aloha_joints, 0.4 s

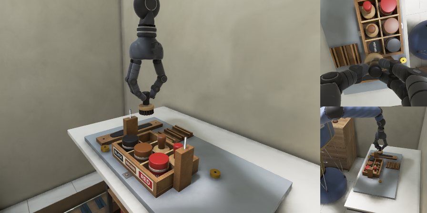R joints 122 22 -120 101 -67 26 -3, 772 -67 226, 0 0 -100, -98 19 0, 17, tips 0 -20 176, 15 19 178, -15 19 178. Torso joints 534. Base. Camera 445 -565 376, 58 75 -31, 80 -60 3
[2.134, 0.377, -2.099, 1.761, -1.178, 0.447, -0.045, 0.11, 0.000, -0.020, 0.176, 0.015, 0.019, 0.178, -0.015, 0.019, 0.178, 0.534, 0.000, 0.000, 0.000]

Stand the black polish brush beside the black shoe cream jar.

[2.088, 0.396, -2.165, 1.806, -1.105, 0.367, -0.234, 0.01, 0.000, -0.011, 0.173, 0.015, 0.012, 0.175, -0.015, 0.012, 0.175, 0.536, 0.000, 0.000, 0.000]
